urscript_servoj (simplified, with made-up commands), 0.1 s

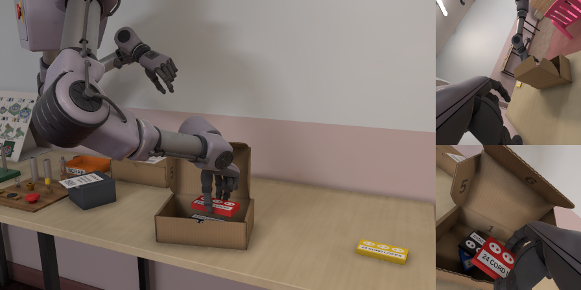R joints -33 44 109 -122 38 146, 279 -282 111, 0 0 -100, 82 58 0, 49, tips 15 12 125, 23 77 126, 5 77 125, -12 42 56, -28 40 51. L joints -10 34 134 -110 69 115, 332 127 335, 45 -18 -88, -6 97 -23, 41, tips 15 -8 118, 24 -84 120, 5 -44 74, -11 -40 66, -27 -38 59. Torso joints 587. Base. Camera -183 -1146 533, 46 85 -27, 88 -48 -1
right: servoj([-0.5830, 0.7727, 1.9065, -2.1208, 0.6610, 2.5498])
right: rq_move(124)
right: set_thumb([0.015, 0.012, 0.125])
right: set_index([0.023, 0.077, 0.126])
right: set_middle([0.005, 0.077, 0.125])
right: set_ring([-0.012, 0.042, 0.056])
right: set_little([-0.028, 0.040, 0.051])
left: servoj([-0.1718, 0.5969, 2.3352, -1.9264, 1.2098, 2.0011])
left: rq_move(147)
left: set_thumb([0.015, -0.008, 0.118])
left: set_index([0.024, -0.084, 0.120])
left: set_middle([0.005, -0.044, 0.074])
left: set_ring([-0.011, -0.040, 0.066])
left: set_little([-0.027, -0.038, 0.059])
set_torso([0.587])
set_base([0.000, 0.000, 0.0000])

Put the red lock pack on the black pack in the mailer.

right: servoj([-0.5322, 0.5883, 1.9219, -2.2678, 0.7709, 2.5346])
right: rq_move(163)
right: set_thumb([0.016, 0.029, 0.123])
right: set_index([0.022, 0.068, 0.124])
right: set_middle([0.005, 0.068, 0.124])
right: set_ring([-0.011, 0.041, 0.057])
right: set_little([-0.027, 0.040, 0.051])
left: servoj([-0.1721, 0.5967, 2.3348, -1.9256, 1.2089, 2.0002])
left: rq_move(148)
